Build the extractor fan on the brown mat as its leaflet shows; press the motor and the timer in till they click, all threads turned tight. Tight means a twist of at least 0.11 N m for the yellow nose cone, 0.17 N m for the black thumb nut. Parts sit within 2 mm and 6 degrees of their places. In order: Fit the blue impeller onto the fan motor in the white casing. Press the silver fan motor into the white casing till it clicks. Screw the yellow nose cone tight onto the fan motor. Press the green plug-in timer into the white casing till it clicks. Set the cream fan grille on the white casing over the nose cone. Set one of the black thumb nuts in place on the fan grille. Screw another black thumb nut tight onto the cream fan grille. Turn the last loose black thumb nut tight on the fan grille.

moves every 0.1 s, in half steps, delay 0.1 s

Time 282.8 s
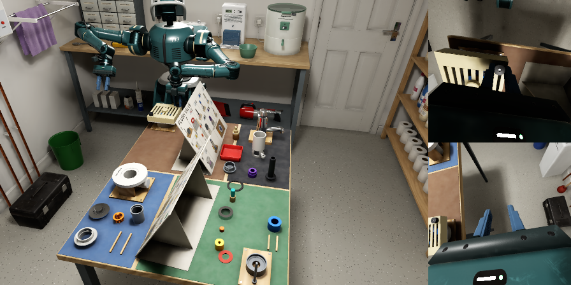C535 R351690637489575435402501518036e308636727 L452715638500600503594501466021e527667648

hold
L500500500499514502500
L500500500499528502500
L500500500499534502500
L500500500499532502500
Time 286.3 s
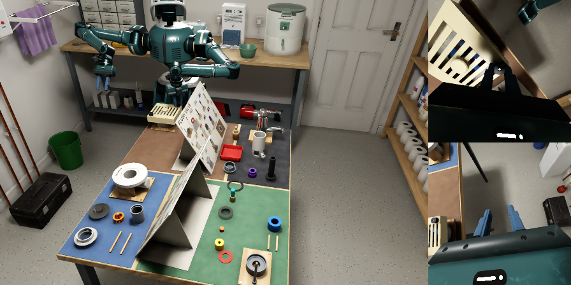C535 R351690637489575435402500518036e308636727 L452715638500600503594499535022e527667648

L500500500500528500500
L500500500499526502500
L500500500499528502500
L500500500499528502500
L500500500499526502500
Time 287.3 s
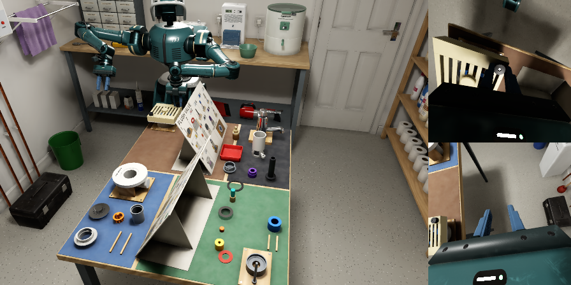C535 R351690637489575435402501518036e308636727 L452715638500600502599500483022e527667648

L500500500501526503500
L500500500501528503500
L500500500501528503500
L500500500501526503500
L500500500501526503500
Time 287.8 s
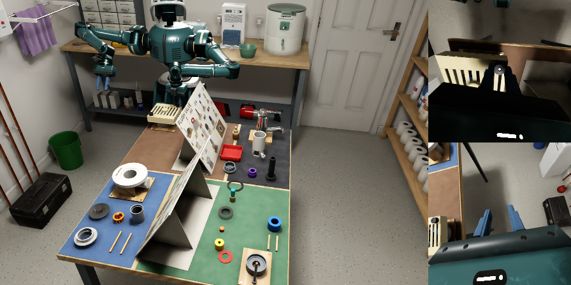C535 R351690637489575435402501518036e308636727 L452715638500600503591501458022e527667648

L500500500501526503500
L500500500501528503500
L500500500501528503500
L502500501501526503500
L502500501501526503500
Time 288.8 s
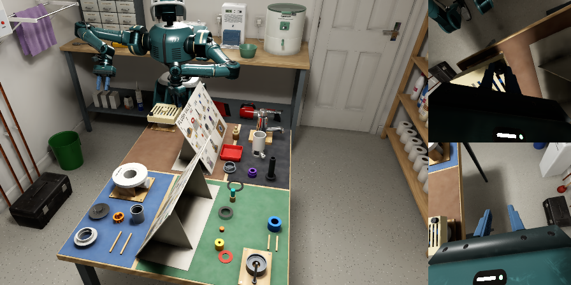C535 R351690637489575435402501518036e308636727 L452715638500600503558503418022e527666648

L502500501502528501500
L502500501501526503500
L502500501502514501500
L502500501502504501500
hold
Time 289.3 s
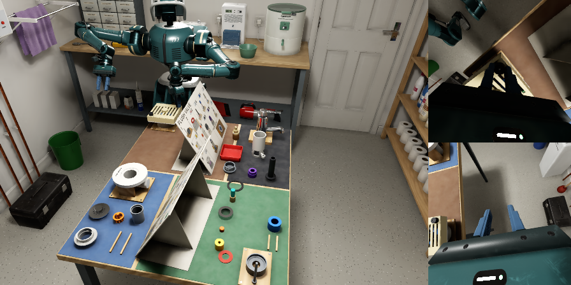C535 R351690637489575435402501518036e308636727 L452715638499600503540503409022e527666649

hold
L502500501502500501510
L502500501502500501508
hold
L500500500500498500500
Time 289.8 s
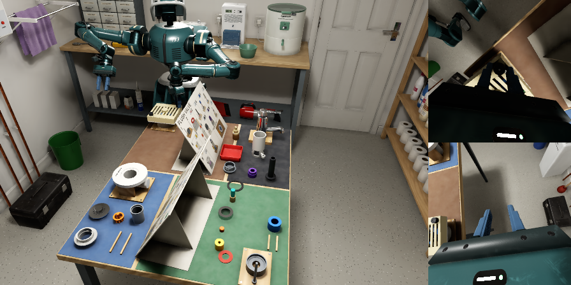C535 R351690637489575435402500518036e308636727 L452715638499600503540504408030e527666649

L498500499501472498500
L497500501501428498500e498498499
L499502502501398498500
L500502500501386496500
L500500500501386496500
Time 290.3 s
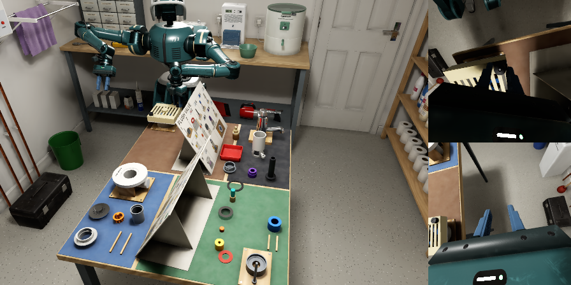C535 R351690637489575435402500518036e308636727 L452716638499600504590502456030e527667649

L500498500501386498500e502498501
L500500500501396498500
L500500500501414498500
L500500500501444498486
L500500500501476498500
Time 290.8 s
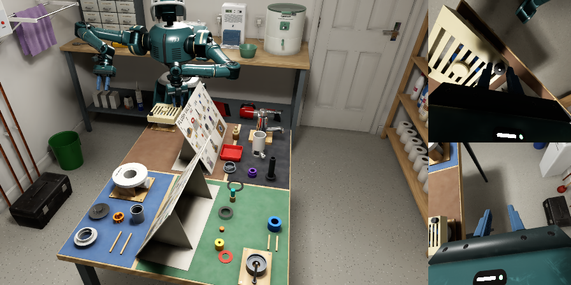C535 R351690637489575435402501518036e308636727 L452715638499600503592500539027e527667649

hold
hold
L500500500499508502490
L500500500499524502490
L500500500500534500490
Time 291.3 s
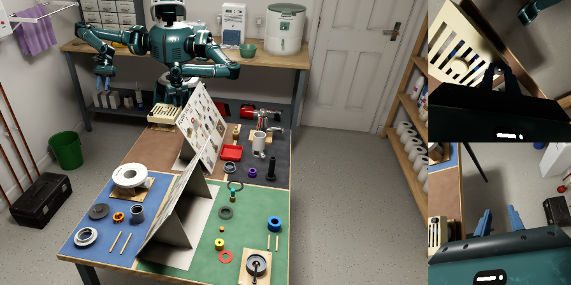C535 R351690637489575435402501518036e308636727 L452715638499600503594500533022e527667649

L500500500499536502500
L500500500499528502500
L500500500499514502500
hold
hold
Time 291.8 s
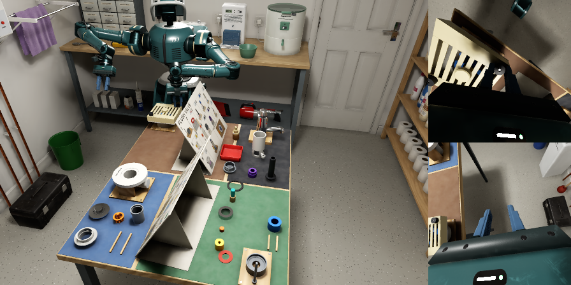C535 R351690637489575435402501518036e308636727 L452715638499600503599500514022e527667649

L500500500499526502500
L500500500499548502500
L500500500499534502500
hold
hold
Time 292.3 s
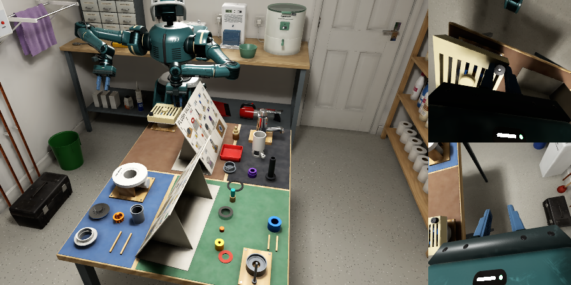C535 R351690637489575435402501518036e308636727 L452715638500600503600501490022e527667649

L500500500501528503500
L500500500501550503500
L500500500499534502500
L498500499501512503500
hold
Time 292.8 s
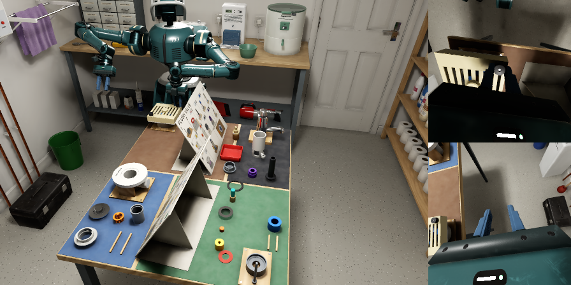C535 R351690637489575435402500518036e308636727 L452715638500600504594501467022e527667648

hold
L500500500499528502500
L500500500501552504500
L500500500501538504500
hold
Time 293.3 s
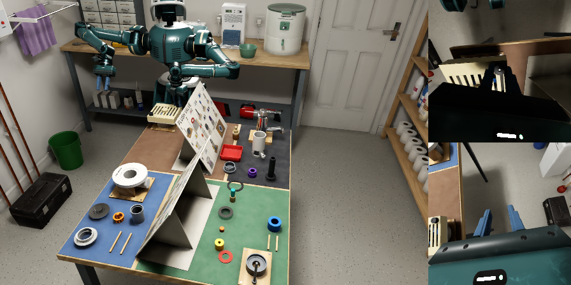C535 R351690637489575435402501518036e308636727 L452715638499600503583502444022e527667649

hold
L498500499502510501500
L498500499501520503500
L498500499499524502500
L500500500499524502500
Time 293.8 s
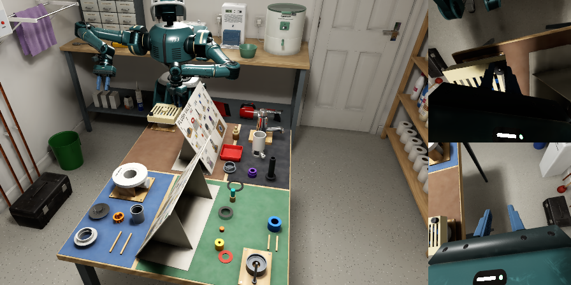C535 R351690637489575435402500518036e308636727 L452715638500600503575503434022e527667649

L500500500501524503500
L498500499501524503500
L498500499501524503500
L498500499501522503500
L498500499501522503500
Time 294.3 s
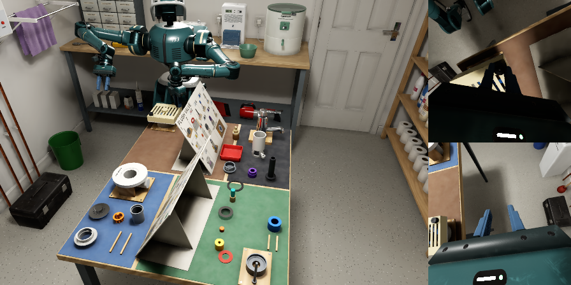C535 R351690637489575435402500518036e308636727 L452715638500600504558503419022e527667649

L498500499501524503500e500494500
L498500499501524503500
L498500499501522503500
L498500499501514503500
hold
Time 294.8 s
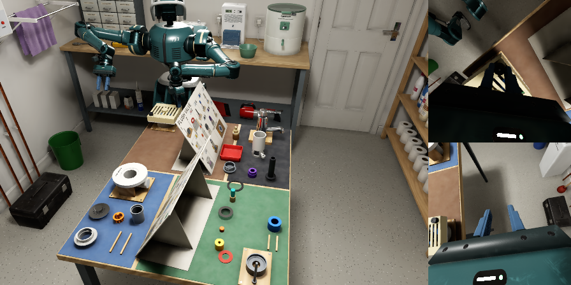C535 R351690637489575435402500518036e308636727 L452715638500600504541503409022e527666648

hold
L498500499500500500510
L498500499500500500508
L500500500
hold
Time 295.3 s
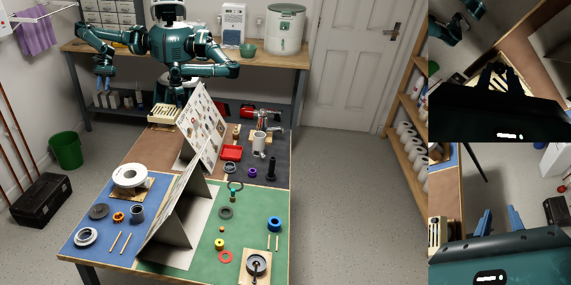C535 R351690637489576435402501518036e308636727 L451715638500600503541503409030e527666648

L502500501502492501500
L500500500500450500500
L500500500501408498500
L499500502501390496500
L500500500501386496500
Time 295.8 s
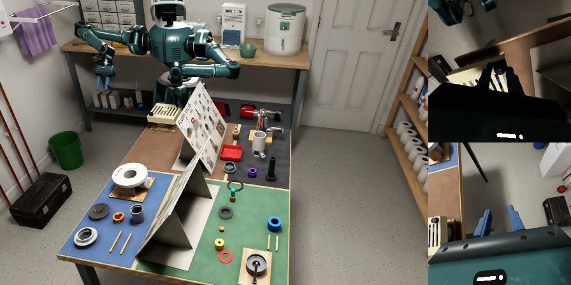C535 R351690637489575435402500518036e308636727 L452715638499600504584503446030e527667649

L500500500499386496500
L502500501499390496500e503494499
L500500500501406496500
L500500500501428498486
L500500500500460500500
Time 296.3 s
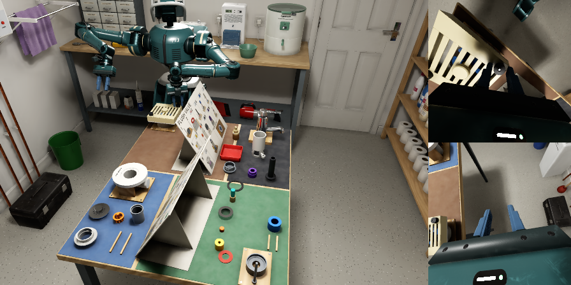C535 R351690637489575435402501518036e308637728 L452715638499600503593499535029e527667648

L500500500500486500500
hold
L500500500500504500490
L500500500500516500490
L500500500500530500490
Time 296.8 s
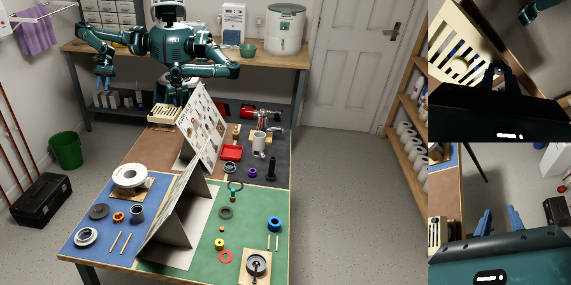C535 R351690637489575435402501518036e308637728 L452715638499600503593499537022e527667648

L500500500499536502500
L500500500499534502500
L500500500499522502500
hold
hold
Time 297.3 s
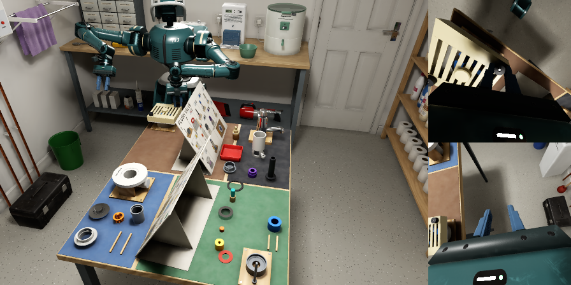C535 R351690637489575435402501518036e308637728 L452716638500600503599500514022e527667648

L500500500499526502500
L500500500499548502500
L500500500501534503500
L500500500501512503500
hold
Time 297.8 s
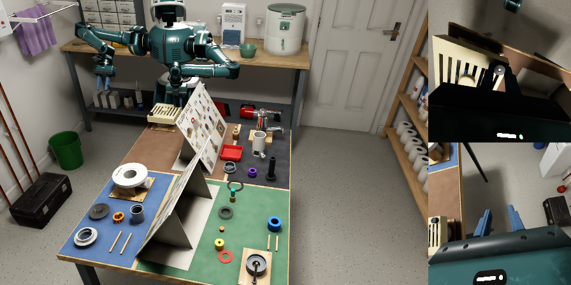C535 R351690637489575435402501518036e308637728 L452716638500600503600500490022e527667648

hold
L500500500499526502500
L500500500499548502500
L500500500501534503500
L500500500501512503500
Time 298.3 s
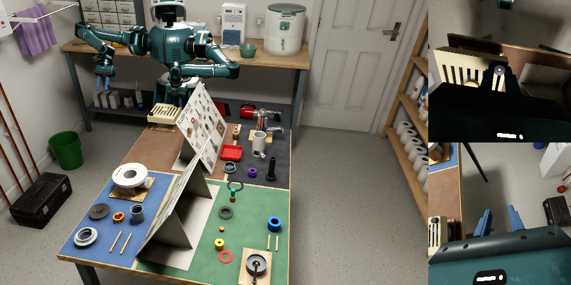C535 R351690637489575435402501518036e308637728 L452716638500600503595501468022e527667648

hold
hold
L500500500501528503500
L500500500501552504500
L500500500501538504500
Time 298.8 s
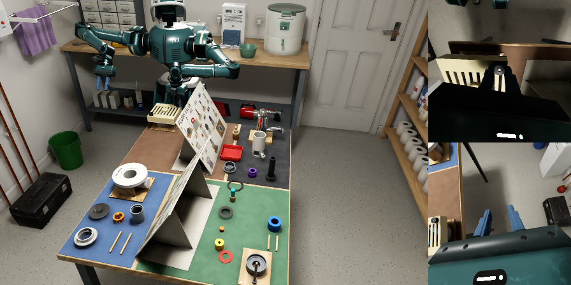C535 R351690637489575435402501518036e308637728 L452716638500600503586502449022e527667648

hold
hold
L500500500502510501500
L500500500502520501500
L500500500499524502500
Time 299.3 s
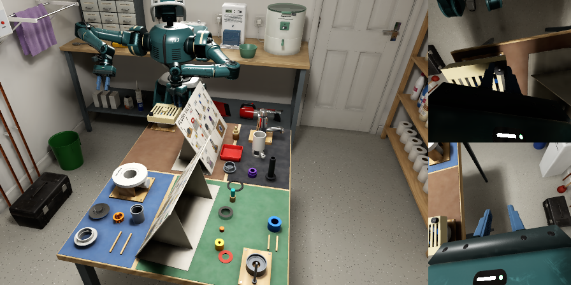C535 R351690637489575435402501518036e308637728 L452716638500600504578502438022e527667648

L500500500499524502500
L500500500501524503500
L500500500501524503500
L500500500501524503500
L500498500502524501500
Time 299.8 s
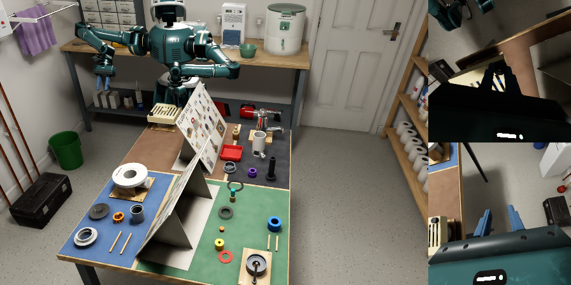C535 R351690637489575435402501518036e308637728 L452716638500600503562503421022e527667648

L500498500502524501500
L500498500501524503500
L500498500501524503500
L500498500501522503500
L500498500502514501500
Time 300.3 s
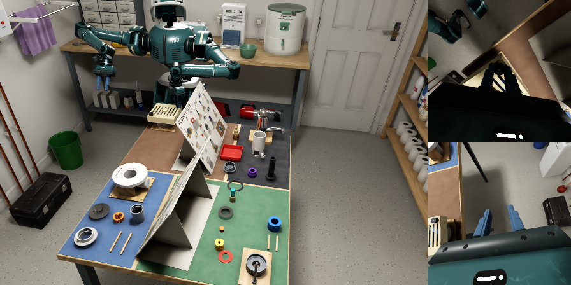C535 R351690637489575435402501518036e308637728 L452716638500600503542503409022e527667648

hold
hold
L500498500502500501510
L500498500502500501508
hold
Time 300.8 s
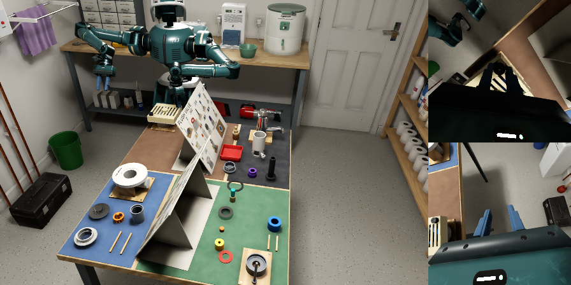C535 R351690637489575435402500518036e308637728 L452715638500600504540504408031e527667648

hold
L500502500500492500500e500494500
L500502500501450498500e500494500
L500500500499408496500
L499500502499390496500
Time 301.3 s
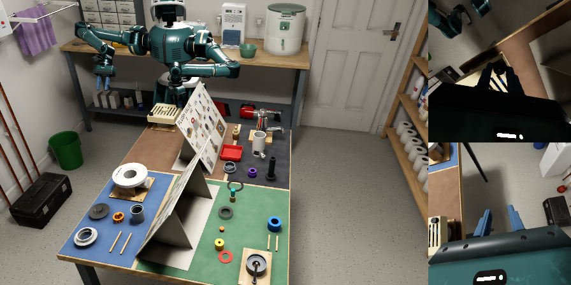C535 R351690637489576435402500518036e308636728 L452715638500600504570503429030e527666648

L499500502501386498500
L500500500501386498500
L500500500501388496500
L500500500501404496500
L500500500499428497486
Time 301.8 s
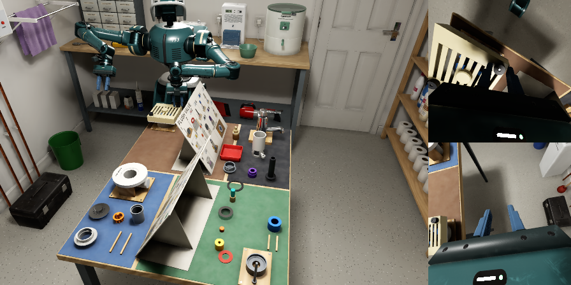C535 R351690637489576435402501518036e308636728 L452715638499600504597500524030e527667649

L500500500499460497500
hold
hold
L500500500500502500490
L500500500500516500490
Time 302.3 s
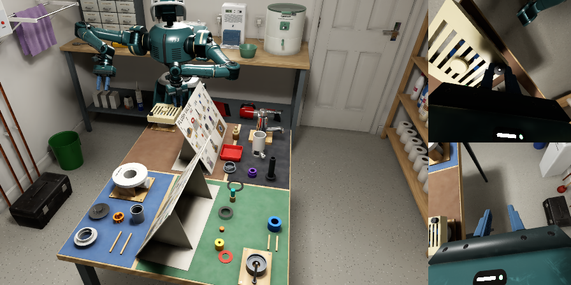C535 R351690637489575435402501518036e308636728 L452715638500600503591499541022e527668648

L500500500501530503490
L500500500501536503500
L500500500499534502500
L500500500499520502500
hold
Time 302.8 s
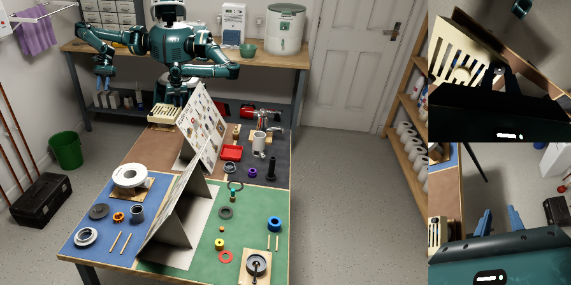C535 R351690637489575435402501518036e308636728 L452715638500600503599500515022e527667648

L500500500499502502500
hold
L500500500499504502500
L500500500499514502500
L500500500499524502500
L500500500499520502500
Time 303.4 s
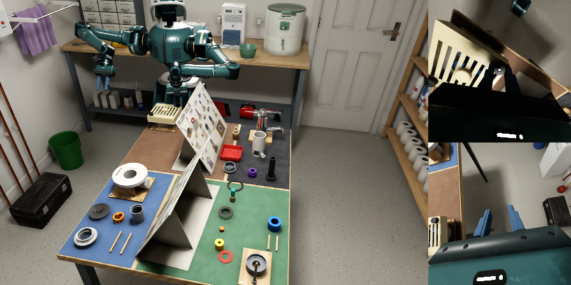C535 R351690637489575435402501518036e308636728 L452715638500600503600500508022e527667648

hold
hold
L500500500501516503500
L500500500501528503500e500494500
L500500500499520502500
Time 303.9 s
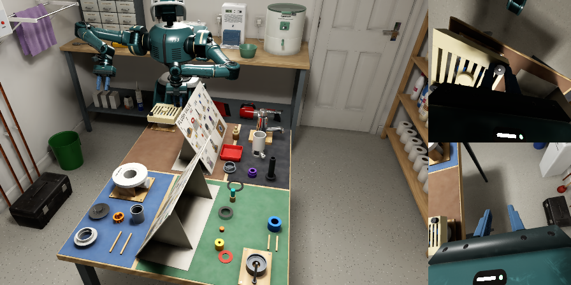C535 R351690637489575435402501518036e308636728 L452715638500600504600500494022e527667648

hold
hold
L500500500502502501512
hold
hold
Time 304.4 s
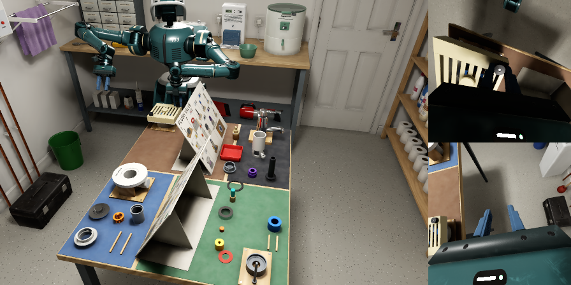C535 R351690637489575435402501518036e308636728 L452715638500600504599501489030e527667648

hold
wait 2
L500494500
L500486500497498501500
L501474496495492503500
L502464492491484503500
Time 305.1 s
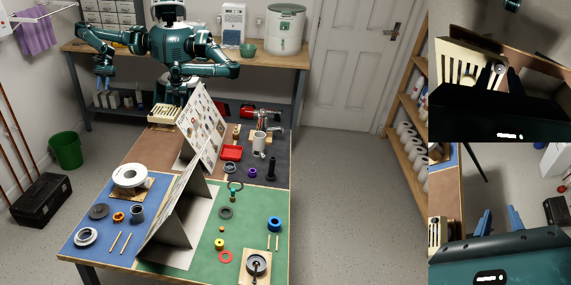C535 R351690637489575435402501518036e308636728 L452713638499600503599501490034e527665649

L504458487486472506500
L506454481480458510500
L507454477474448515500
L508456473471440520500
L509456471471438526500
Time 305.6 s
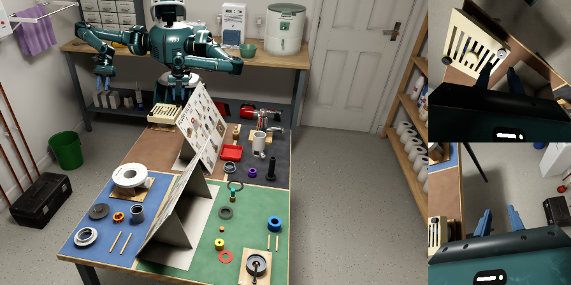C535 R351690637489575435402501518036e308636728 L453701633492598482596512525034e533661651

L509456471473438531500
L509454471478436535500
L511452472484434537500
L513450473492434537500
L515448473498432539500e512486508
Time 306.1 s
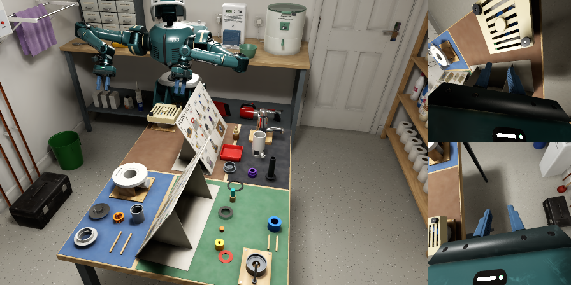C535 R351690637489575435402501518036e308636728 L456688625483587454555547569034e539659656

L517446472504428541500e509486505
L517446472508428542500e503486503
L515446471507428544500
L517444472507428544500
L517446474508430547500
